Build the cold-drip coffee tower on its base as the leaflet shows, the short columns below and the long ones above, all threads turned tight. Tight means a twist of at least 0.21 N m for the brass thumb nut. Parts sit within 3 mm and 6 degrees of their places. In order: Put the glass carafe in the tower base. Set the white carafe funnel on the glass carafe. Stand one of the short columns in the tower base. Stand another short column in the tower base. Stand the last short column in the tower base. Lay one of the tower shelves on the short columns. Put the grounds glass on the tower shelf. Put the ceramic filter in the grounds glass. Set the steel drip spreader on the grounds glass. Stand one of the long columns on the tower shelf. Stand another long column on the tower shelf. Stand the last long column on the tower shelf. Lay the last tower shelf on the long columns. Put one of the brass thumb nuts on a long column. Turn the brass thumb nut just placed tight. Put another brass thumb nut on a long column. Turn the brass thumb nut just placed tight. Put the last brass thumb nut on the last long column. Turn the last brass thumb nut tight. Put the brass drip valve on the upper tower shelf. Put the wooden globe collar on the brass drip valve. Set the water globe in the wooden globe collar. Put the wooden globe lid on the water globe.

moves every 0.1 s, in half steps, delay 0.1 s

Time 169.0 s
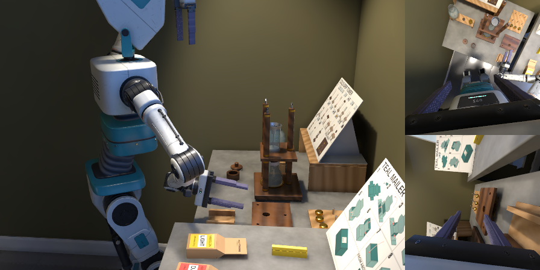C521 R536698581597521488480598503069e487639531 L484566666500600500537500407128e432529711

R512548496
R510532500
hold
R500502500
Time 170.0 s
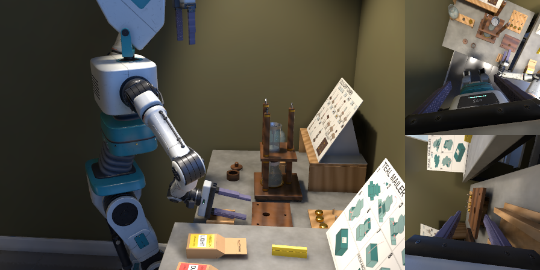C521 R538705580597521488479598503069e487642534 L484566666500600500537500407128e432529711

R532506495
R532506495
R533506497
R532508498
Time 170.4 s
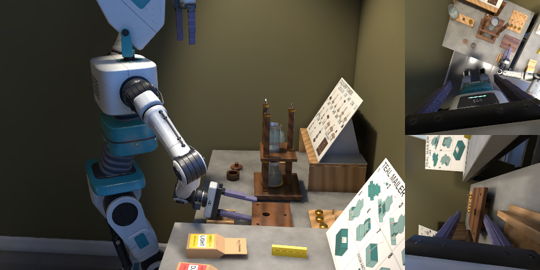C521 R545707579597521488479598503069e489641534 L484566666500600500537500407128e432529711

R530506496
R526506497
R516504498
hold
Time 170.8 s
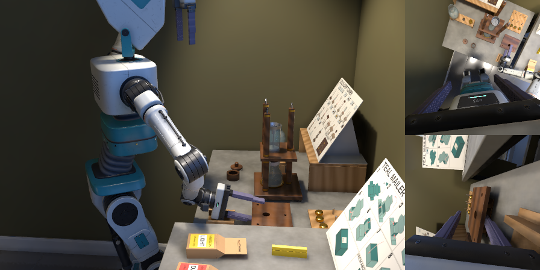C521 R551708579597521488480598503069e490641534 L484566666500600500537500407128e432529711

hold
R500500500500500500460
R500500500500500500460
R500500500500500500460
hold
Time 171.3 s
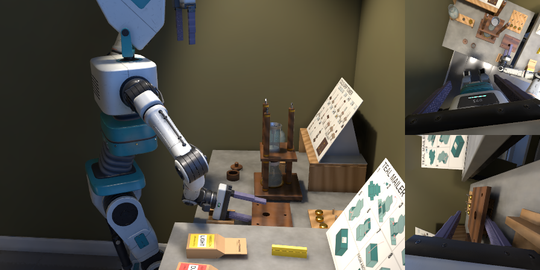C521 R551708579597521488479598503059e490641534 L484566666500600500537500407128e432529711

R500500500500500500460
R500498500500500500463
hold
hold
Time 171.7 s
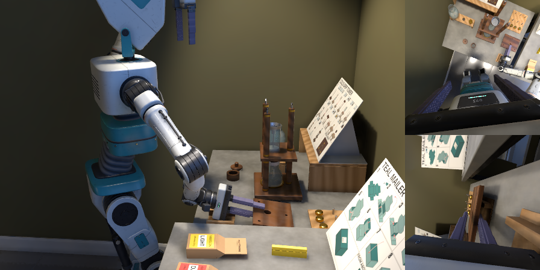C521 R551708579597521488479598503019e490640534 L484566666500600500537500407128e432529711

R500500500
hold
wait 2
R498476501
R498450501499500496500
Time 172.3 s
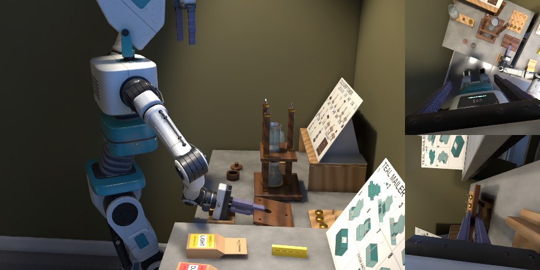C521 R551706579597521488479598503012e490640533 L484566666500600500537500407128e432529711

R503430500498500478500
R507422502496500465500e505504506
R517410512496500470500e511490501
R529398523499500483500e515472493
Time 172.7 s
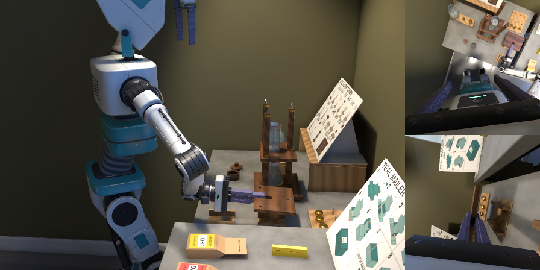C521 R553690580599504488496600500012e491637533 L484566666500600500537500407128e432529711

R536392533499500493500e517462489
R540392537
R543392538
R541392536
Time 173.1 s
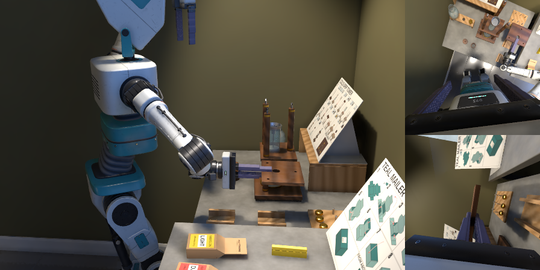C521 R561666588599502488498600500012e494629530 L484566666500600500537500407128e432529711

R541392536
R543392538
R541394539500498497500e527470512
R539394540
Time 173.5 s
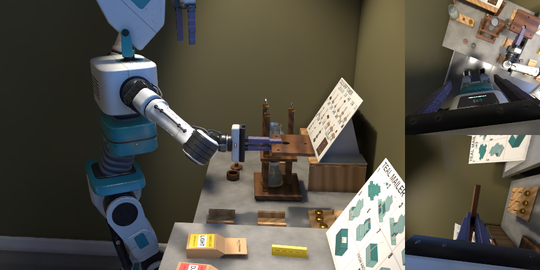C521 R570643596599501488499600500012e499622531 L484566666500600500537500407128e432529711

R537394544
R532398554
R520406568500498497500
R509420582
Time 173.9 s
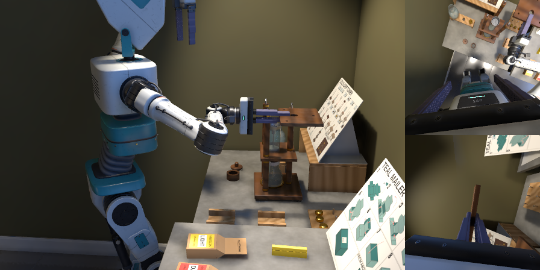C521 R577621607599501489499600500012e508620540 L484566666500600500537500407128e432529711

R490446597e558506597
R475472607
R460494608499498498500
R455508601
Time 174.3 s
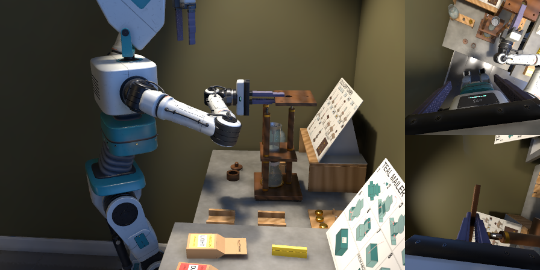C521 R572614630599501489499600500012e519623564 L484566666500600500537500407128e432529711

R460516585
R471520566500498497500e497536571
R481526540e484548541
R490528520500498500500e481546518
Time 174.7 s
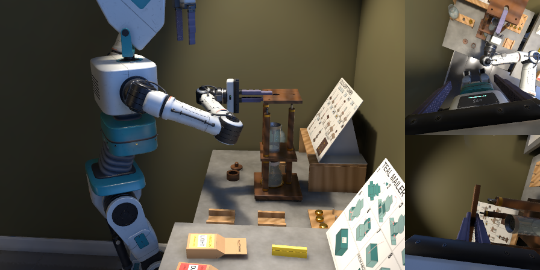C521 R566619644599500489500600500012e519631580 L484566666500600500537500407128e432529711

R497518505e487526503
R498506501
hold
hold
hold
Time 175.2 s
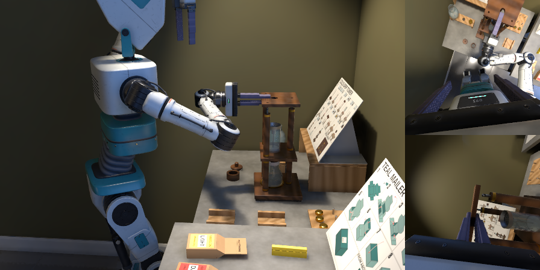C521 R565621645600500490500600500012e517635581 L484566666500600500537500407128e432529711

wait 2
R500500500
R500504500499502498500e495512504
R498508501e491518505
R498508501e490518500
R499508498e489518499
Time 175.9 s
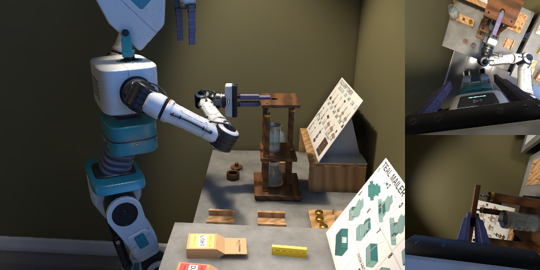C521 R565622646599500489500600499012e515637581 L484566666500600500537500407128e432529711

R499510498e489520499
R500510500e489518499
R500512500e489518499
R500510500e487518500
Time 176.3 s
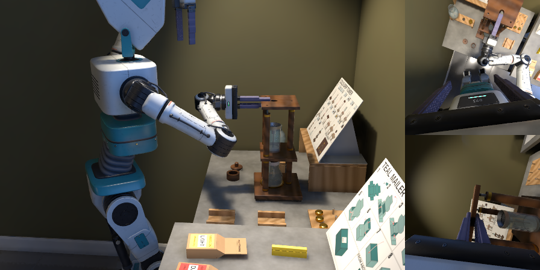C521 R565625645599500489500600499012e513642581 L484566666500600500537500407128e432529711

R500508500e489518499
R500510500e489518499
R500514500e487518500
R500516500e486518501
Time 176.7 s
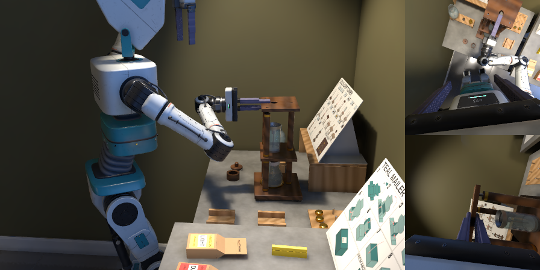C521 R565626645599498489502600500012e510645580 L483566666500600500537500407128e432529711

R500520500e486518501
R500520500e488514501
hold
R501500502500500500500
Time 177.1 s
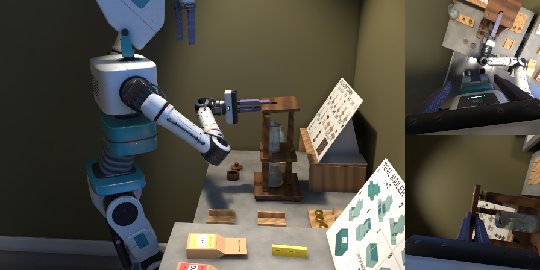C521 R565627645599495489505600500012e508648580 L483566666500600500537500407128e432529711

hold
hold
R499496498
hold
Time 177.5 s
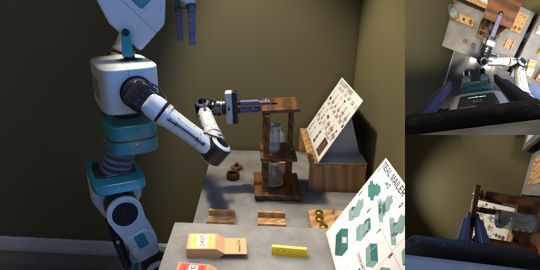C521 R565627645599495489505600500012e508648580 L484566666500600500537500407128e432529711

hold
R500500500500500500500
R500502500500500503500
R500504500499500506500e492510503
